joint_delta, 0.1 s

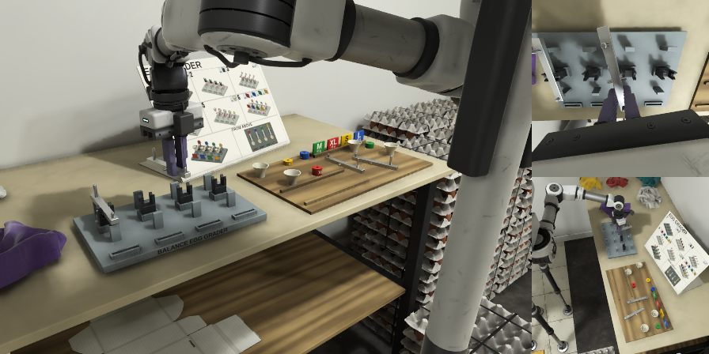R joints -92 105 102 98 76 77 -27, 617 362 116, 0 -1 -100, 41 -91 1, 13. Torso joints 651. Base. Camera -153 518 423, 84 -38 -39, -41 -91 1

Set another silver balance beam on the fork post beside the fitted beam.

R483492497472507510626495 B500500500
